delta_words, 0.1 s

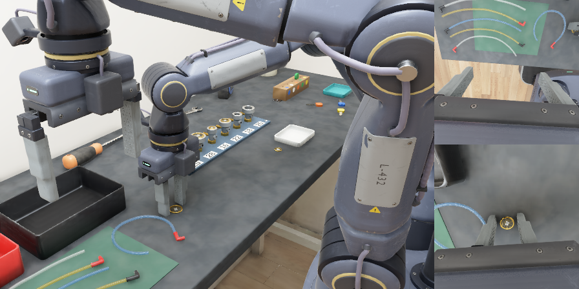R -80 453 668, 0 100 0, 59 0 81, 34. L -140 245 436, 0 100 0, 59 0 81, 110. Camera 465, 0 45 89, 100 0 0

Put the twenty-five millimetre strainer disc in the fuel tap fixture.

R down 1 tipaway 0 close 13 L right 0 tipaway 0
